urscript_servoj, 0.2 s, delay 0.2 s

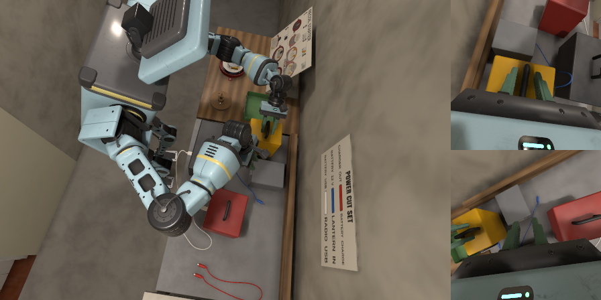R joints 138 53 -103 119 -102 85 83, 517 -265 1076, 45 -14 -88, -30 -95 -1, 26. L joints 98 6 -62 61 -88 76 -47, 593 -77 998, -5 -64 -77, -100 8 -1, 35. Torso joints 435. Base. Camera 338 -572 1912, 8 38 -92, 99 7 11
servoj([2.4045, 0.9230, -1.7929, 2.0686, -1.7773, 1.4814, 1.4526]) # right
rq_move(195) # right
servoj([1.7135, 0.1091, -1.0859, 1.0680, -1.5341, 1.3255, -0.8223]) # left
rq_move(175) # left
set_torso([0.435])
set_base([0.000, 0.000, 0.0000])

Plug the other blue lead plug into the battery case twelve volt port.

servoj([2.4055, 0.9230, -1.7924, 2.0694, -1.7767, 1.4823, 1.4529]) # right
servoj([1.7112, 0.1168, -1.0891, 1.0805, -1.5360, 1.3301, -0.8126]) # left
rq_move(151) # left
set_base([0.000, 0.000, -0.0002])
